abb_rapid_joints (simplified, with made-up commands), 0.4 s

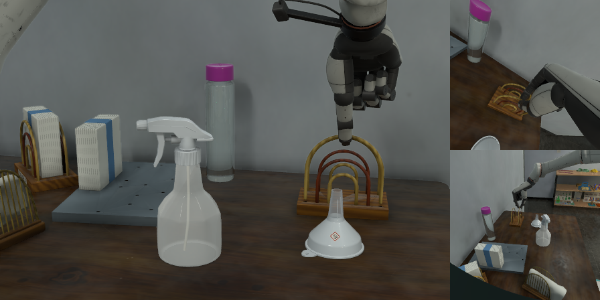R joints 11 38 71 16 47 -60, 820 -57 147, 2 0 -100, 94 34 2, 0, tips 22 56 176, 23 78 178, 9 64 89, -14 61 80, -31 59 72. Torso joints 419. Camera -115 -462 400, 79 55 -27, 57 -82 -1
MoveAbsJ [10.9,37.7,71.5,16.2,47.1,-59.8], v10, fine, tool0;
g_MoveTo 0.0;
Set_thumb [21.6,56.3,176.3];
Set_index [23.2,78.3,177.8];
Set_middle [9.2,64.3,88.8];
Set_ring [-14.0,60.9,79.7];
Set_little [-31.1,59.4,72.2];
Set_torso [419.1];

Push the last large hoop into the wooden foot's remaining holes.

MoveAbsJ [11.0,37.5,72.6,18.1,45.5,-60.4], v20, fine, tool0;
g_MoveTo 0.3;
Set_thumb [23.3,66.2,173.3];
Set_index [25.0,68.2,174.4];
Set_middle [9.1,64.3,88.6];
Set_ring [-13.9,60.5,80.1];
Set_little [-30.4,58.9,72.7];
